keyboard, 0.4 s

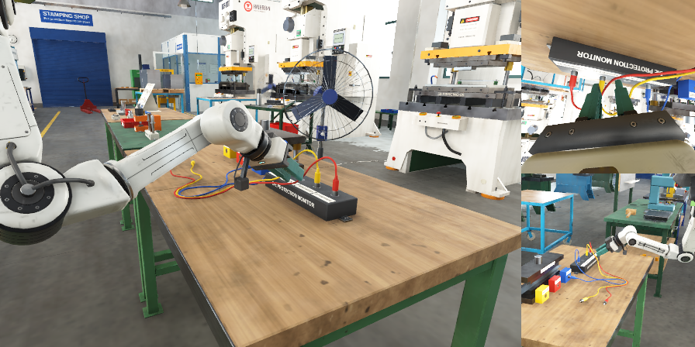R 79 209 723, 64 59 49, -73 27 63, 26. Base. Camera 295, 0 28 96, 100 -1 0

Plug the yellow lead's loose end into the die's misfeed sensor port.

> a55 r2 w59 k15 q26 l15 z3
